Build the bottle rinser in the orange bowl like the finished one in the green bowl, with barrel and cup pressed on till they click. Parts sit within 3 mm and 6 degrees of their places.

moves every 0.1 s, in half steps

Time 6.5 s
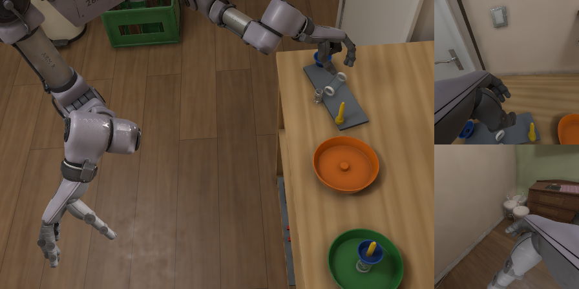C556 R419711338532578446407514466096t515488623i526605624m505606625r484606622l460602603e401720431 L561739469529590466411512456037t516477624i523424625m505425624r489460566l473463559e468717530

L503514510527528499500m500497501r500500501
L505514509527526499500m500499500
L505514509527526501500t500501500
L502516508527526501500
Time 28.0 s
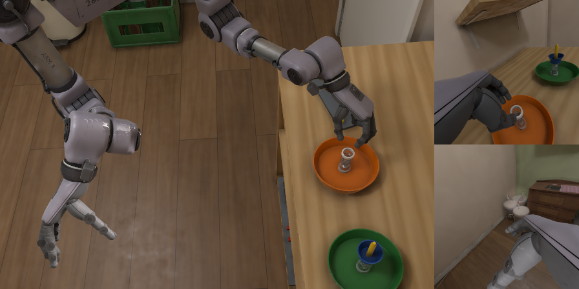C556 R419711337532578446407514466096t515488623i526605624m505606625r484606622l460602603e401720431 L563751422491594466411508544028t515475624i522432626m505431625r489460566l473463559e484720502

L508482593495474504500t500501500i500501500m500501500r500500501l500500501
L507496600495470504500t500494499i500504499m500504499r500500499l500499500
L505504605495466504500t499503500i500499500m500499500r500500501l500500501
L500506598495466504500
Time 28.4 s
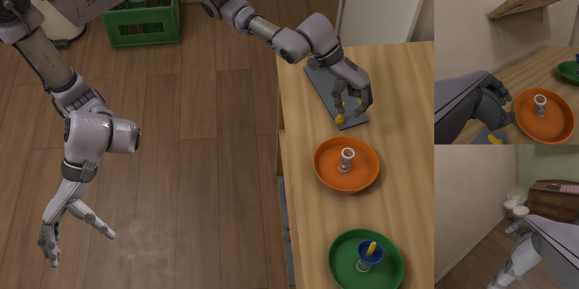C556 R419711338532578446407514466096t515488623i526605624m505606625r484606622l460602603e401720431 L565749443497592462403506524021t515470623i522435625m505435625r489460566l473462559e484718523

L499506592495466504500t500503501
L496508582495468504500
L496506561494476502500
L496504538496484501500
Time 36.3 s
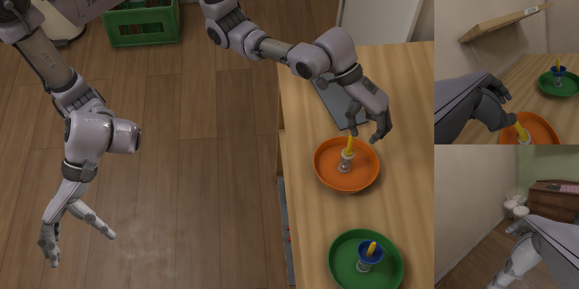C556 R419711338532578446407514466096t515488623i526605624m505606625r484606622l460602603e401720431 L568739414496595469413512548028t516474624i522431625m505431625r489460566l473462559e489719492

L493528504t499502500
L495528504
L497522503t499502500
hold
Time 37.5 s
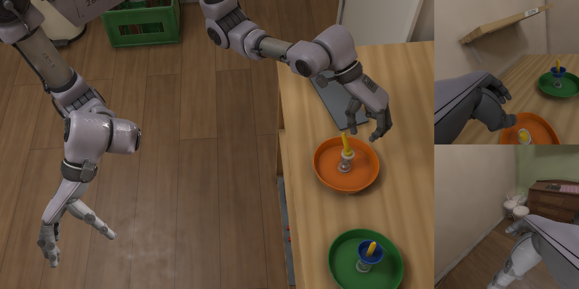C556 R419711338531578446407514466096t515488623i526605624m505606625r484606622l460602603e401720431 L568735415496595469413512548030t515476625i522431625m505431625r489460566l473462559e490719492

L502430516
L500462508
L499492502
L500500500
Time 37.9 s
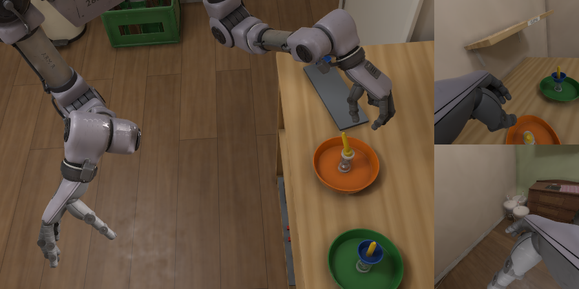C556 R419711338531578446407514466096t515488623i526605624m505606625r484606622l460602603e401720431 L568728417496595469413512548030t515476625i522431625m505431625r489460566l473462559e492718492

hold
hold
L494514500
L487528497
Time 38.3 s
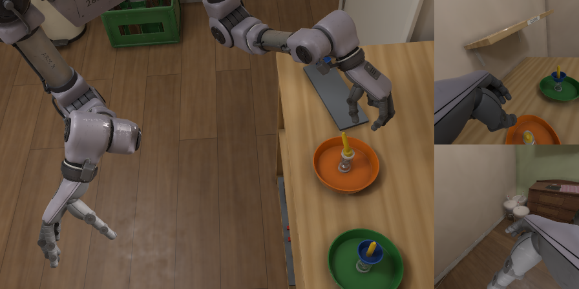C556 R419711338532578446407514466096t515488623i526605624m505606625r484606622l460602603e401720431 L568729417496595469413512548030t515476625i522431625m505431625r489460566l473462559e492718492

L481536497
L481536497
L483532499
L487528499
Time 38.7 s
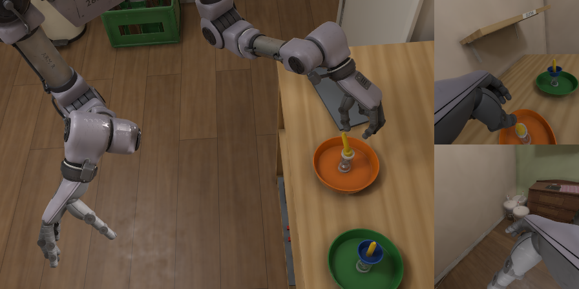C556 R419711338531578446407514466096t515488623i526605624m505606625r484606622l460602603e401720431 L564736416496595470413512548030t515476625i522431625m505431625r489460566l473462559e486719493

L494522500
L498520499
L502518499
L504516499
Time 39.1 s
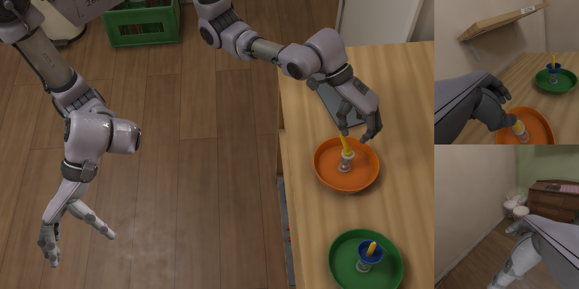C556 R419711338532578446407514466096t515488623i526605624m505606625r484606622l460602603e401720431 L563740416496595469413512548030t515475625i522431625m505431625r489460566l473462559e484720493

L510510497
L515506496
L519504495
L519506493
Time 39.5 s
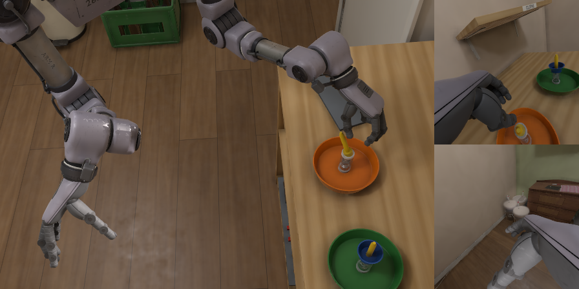C556 R419711338532578446407514466096t515488623i526605624m505606625r484606622l460602603e401720431 L567742415496595469413512548030t515476625i522431625m505431625r489460566l473462559e487719493

L510514497
L501520502
L497516503
L498504501
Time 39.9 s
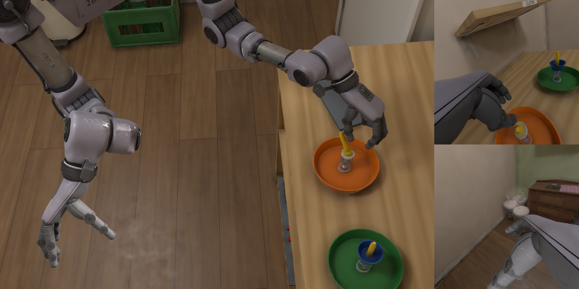C556 R419711338531578446407514466096t515488623i526605624m505606625r484606622l460602603e401720431 L567745415496595469413512548030t515476625i522431625m505431625r489460566l473462559e487719493

L501488498
L505476496
L505476496
L504482499
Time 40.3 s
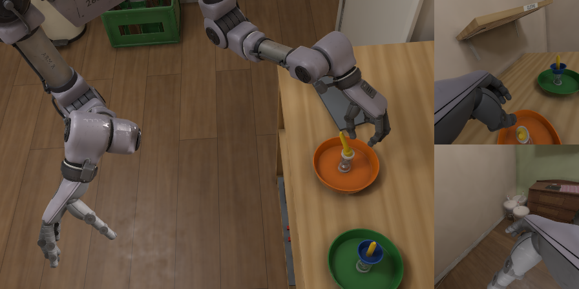C556 R419711338532578446407514466096t515488623i526605624m505606625r484606622l460602603e401720431 L568742414496595469413512548030t515476625i522431625m505431625r489460566l473462559e488719492

L502484499
L502474499
L500446508
L500424516
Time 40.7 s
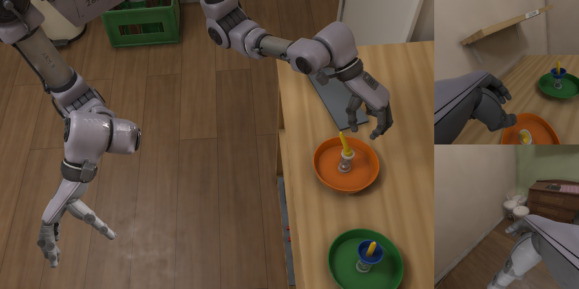C556 R419711338532578446407514466096t515488623i526605624m505606625r484606622l460602603e401720431 L568733415496595469413512548030t515476625i522431625m505431625r489460566l473462559e490718492

L501442512
L501478504
L500498500
hold
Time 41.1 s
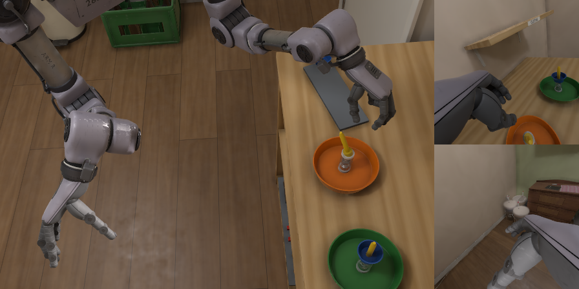C556 R419711338532578446407514466096t515488623i526605624m505606625r484606622l460602603e401720431 L568728417496595469413512548030t515476625i522431625m505431625r489460566l473462559e492718492

L498500501501500498500t500498500i500502500m500502500
L490504501504504493500t500495499
L482510503507510488500t501488497i500505499m500505499r500500498l500500499
L476516505509516481500t500500499i500501500m500501500r500500501l500500501
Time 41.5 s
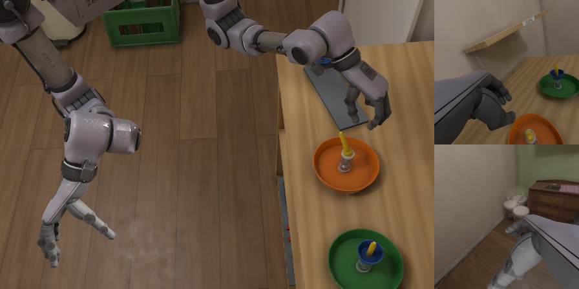C556 R419711338531578446407514466096t515488623i526605624m505606625r484606622l460602603e401720431 L567729417500596472415515551022t515470624i522434625m505433625r489460565l473462559e489719492

L473518506512518478500t500503500i500499500r500500501
L469518507512518476500t500506502l500500501
L469516507512518476500t500503501
L469518507512518476500
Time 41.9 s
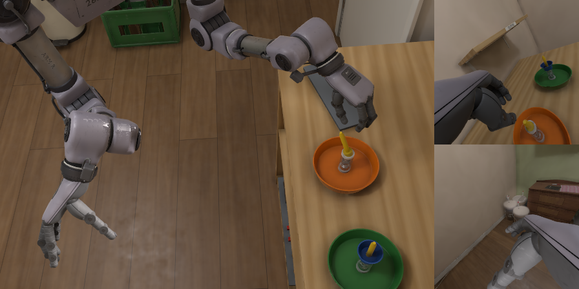C556 R419711338531578446407514466096t515488623i526605624m505606625r484606622l460602603e401720431 L561732419514597479427524563026t515474624i522433625m505433625r489460566l473462560e479720492

L470518504511518478500
L471520506512518478500
L473520506512518478500
L478526504509516481500
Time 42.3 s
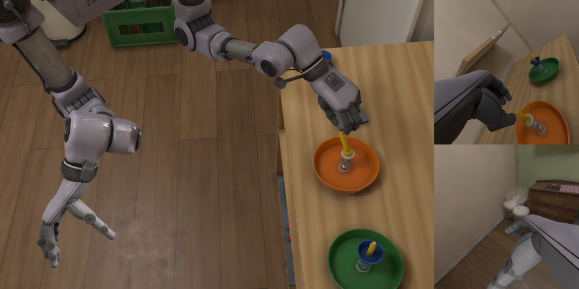C556 R419711338531578446407514466096t515488623i526605624m505606625r484606622l460602603e401720431 L555737420529595485442530576026t515474624i522433625m505433625r489460566l473462560e468720493

L488534501506512486500t500498500i500501500m500501500
L502538499504506493500t500495500i500504500m500505500
L509534495t500495500i500504500
L508518498t500495500i500505500m500505500
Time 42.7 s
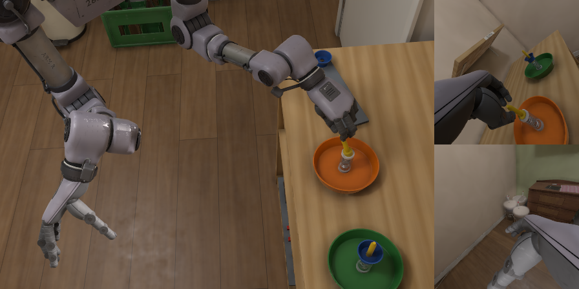C556 R419711338532578446407514466096t515488623i526605624m505606625r484606622l460602603e401720431 L556744420533593486446530579018t515470624i522436625m505438625r489460566l473462560e465721495

L502506499t500496500i500505500m500505500
Lt500496500i500505500m500505500
Lt500496500i500505500m500505500
Lt500496500i500505500m500505500
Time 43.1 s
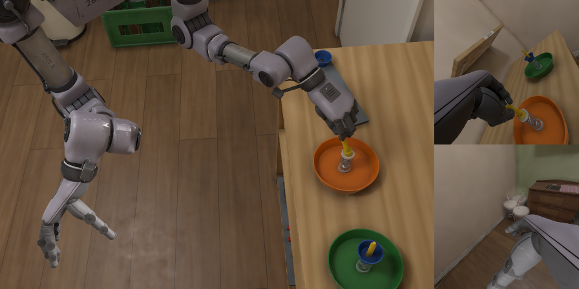C556 R419711338532578446407514466096t515488623i526605624m505606625r484606622l460602603e401720431 L556744420533593486446530579007t515465624i521442625m505443625r489460566l473462560e466721495

Lt500496500i500505500m500505500
Li499505500m500500499
Lt500497499i500502499m500502499
L502500499501500502500t501488496i500505498m500506497r500500498l500500498
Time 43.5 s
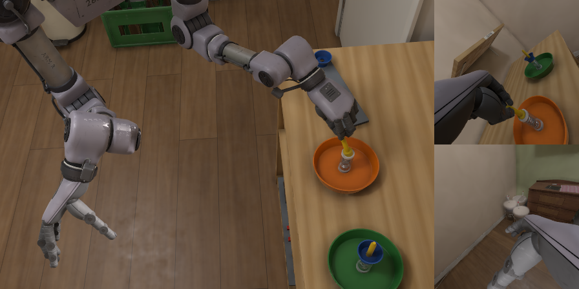C556 R419711338532578446407514466096t515488623i526605624m505606625r484606622l460602603e401720431 L555744420533593486446530579004t515464625i521445626m505445625r489460566l473462560e466721495

L505498496504500507500t502482493i499508496m500509496r500500497
L509496495505500509500l500500497
L509496495503500512500m500509496r500500497
L508496498503500512500r500500497l500500498
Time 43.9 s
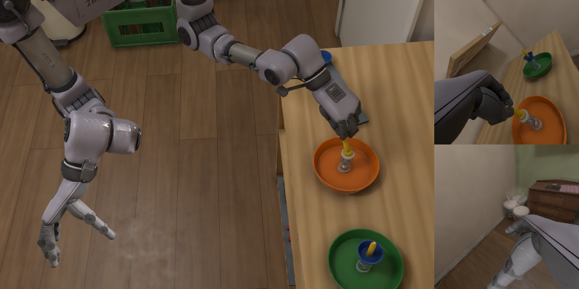C556 R419711338532578446407514466096t515488623i526605624m505606625r484606622l460602603e401720431 L557744419526596489444525579001t515462624i521446625m505445625r489460562l473462557e470721493

L510496497505500511500l500500498
L509496495505500509500r500500497l500500498
L509496495505500511500
L508498498505500511500r500499497l500499498
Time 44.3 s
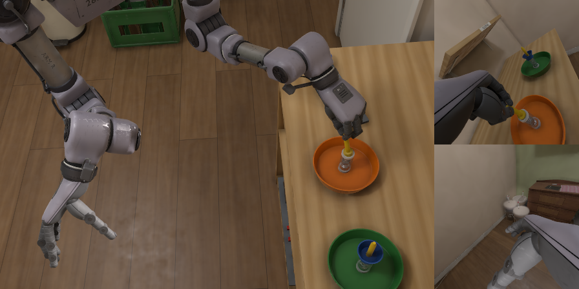C556 R419711338532578446407514466096t515488623i526605624m505606625r484606622l460602603e401720431 L558743419519598492443517580001t515462624i521446625m505445625r489460559l473462555e475720491

L510498497505500511500
L508498498503500512500
L507498496503500512500t501484494r500499498l500499498
L510498497505500509500
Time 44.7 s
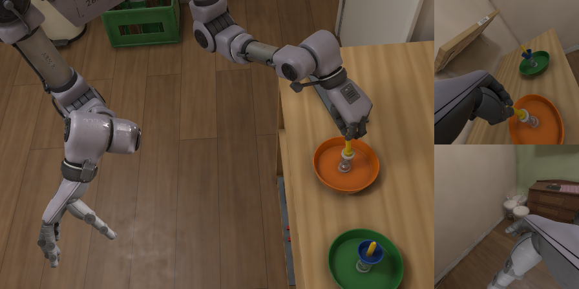C556 R419711338532578446407514466096t515488623i526605624m505606625r484606622l460602603e401720431 L560743418511599495442511580001t515462624i521446625m505445625r488458557l472461552e481720490

L509498495505500509500
L507498496505500511500
L508498498505500511500
L510498497503500512500m500510495r500499500l500499499
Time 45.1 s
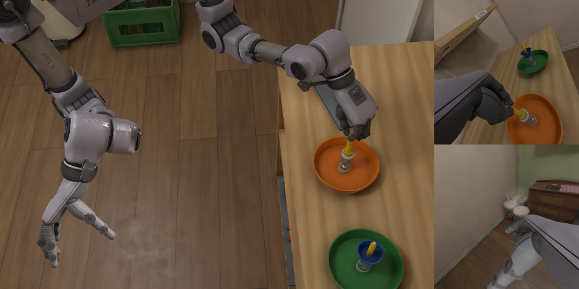C556 R419711338532578446407514466096t515488623i526605624m505606625r484606622l460602603e401720431 L561742418504600499441504581001t515462624i521446625m505445626r488458556l472460551e486718488

L510498497503500510500
L505500496502500508500
hold
L500500500
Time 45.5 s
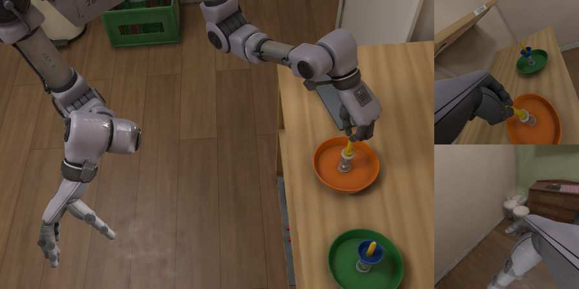C556 R419711338532578446407514466096t515488623i526605624m505606625r484606622l460602603e401720431 L562742417500600500441500581001t515462624i521446625m505445626r488457556l472459551e490717487

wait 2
L498506501
L496514501
L494522502t502483494
L495530504t502481492i499508497m500511494
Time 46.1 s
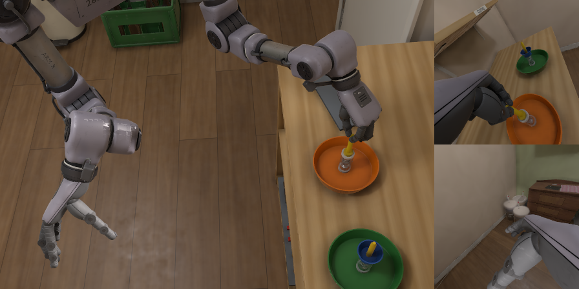C556 R420711337532578446407514466096t515488623i526605624m505606625r484606622l460602603e401720431 L562743417500600499441501581001t515462624i521446625m505445625r488457556l472459551e489718487

L493534504t502479491i499509496m500512493
L491536507t502477490i499510496m500513493
L491532507
Lt502478491m500514493
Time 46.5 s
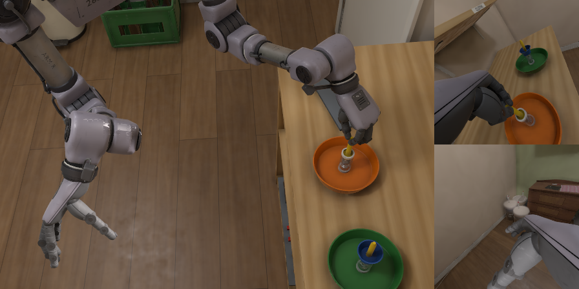C556 R420711337532578446407514466096t515488623i526605624m505606625r484606622l460602603e401720431 L562746417501600499441502581001t515462624i521446625m505445625r488457556l472459551e488718488

Lt503477491i499511496m500512494
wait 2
L495518504
L497510503t502479492i499510496m500511495
L498506501t501491497i500504499m500505498
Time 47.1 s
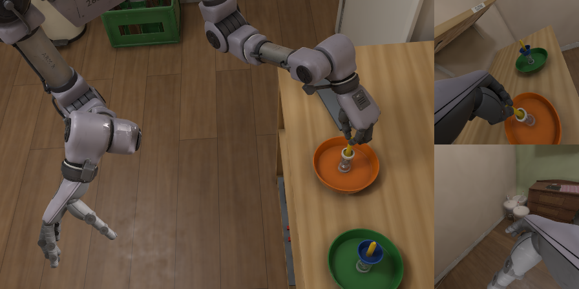C556 R419711338532578446407514466096t515488623i526605624m505606625r484606622l460602603e401720431 L562746417500600499441501581001t515461624i521446625m505445626r488457556l472459551e489718487

L500502500t500501500i500501500m500500499
L500500500i500499500
Lt500501500m500499500
Li500499499m500499500
Lt500501500i500498500m500498500
Lt500506500i501493500m500493500r500501502l500501501
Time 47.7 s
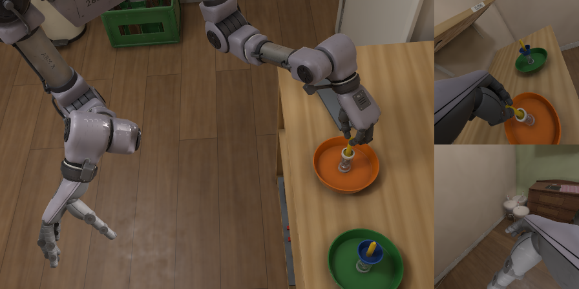C556 R419711338532578446407514466096t515488623i526605624m505606625r484606622l460602603e401720431 L562746417500600500441500581005t515464624i521444625m505443625r488457556l472459551e489718487

Lt500511500i501488500m500489500r500501505l500501504
Lt500508500i501490500m500491500r500501505l500501504
Lt500504500i500495500m500496500r500501506l500501505
Lr500501505l500501504
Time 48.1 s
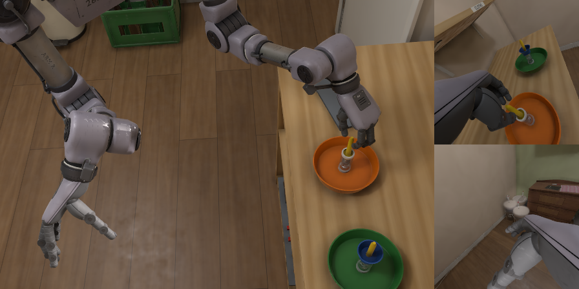C556 R419711338532578446407514466096t515488623i526605624m505606625r484606622l460602603e401720431 L562746417500600500441500581025t515473624i522433625m505433625r488458561l472461554e489718487

L500482500t500503500i500497500m500498500r500501504l500501504
L500456500t500501500i500499500m500499500l500501503
L500450516498492499500t500504500i500496500m500496500
L499466542496480499500t500506500i501494500m500494500r500500501
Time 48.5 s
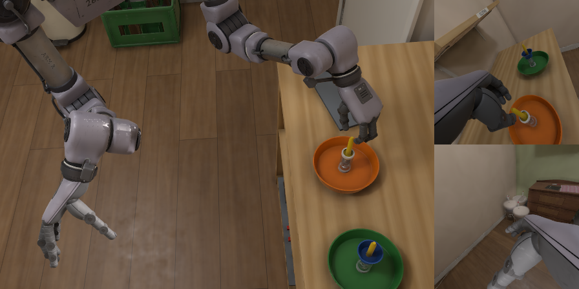C556 R419711337532578446407514466096t515488623i526605624m505606625r484606622l460602603e401720431 L562739418500600499440501580028t515475624i522431625m505431625r489460565l473462559e490717487

L494492566494468500500t500509500i501491500m500491500
L494508574492464500500t500511500i501490500m500490500
L495518578490462501500t500512500i501489500m500489500
L495522578492462500500t500511500i501490500m500490500
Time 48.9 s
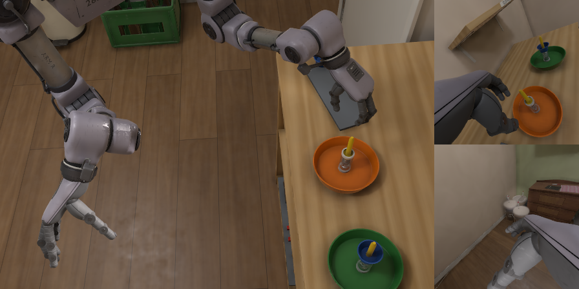C556 R419711338532578446407514466096t515488623i526605624m505606625r484606622l460602603e401720431 L561739432501600493422505562052t515487624i524419625m505419625r489460566l473462559e486720501

L495522578492460500500
L495520578491460498500
L495520578491462498500
L493522579491462498500
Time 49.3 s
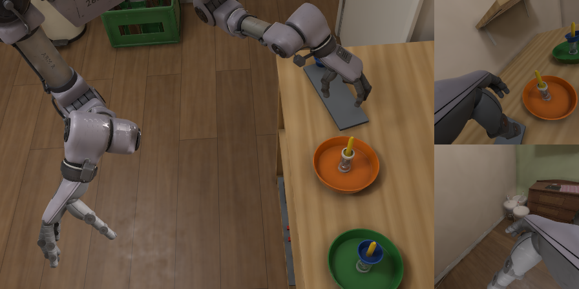C556 R419711338532578446407514466096t515488623i526605624m505606625r484606622l460602603e401720431 L561743447504599488409508540066t515493624i524413625m505413625r489460566l473462559e480720519

L494522576490462501500
L495522578490462501500
L495520578491462498500
L493520577491460498500
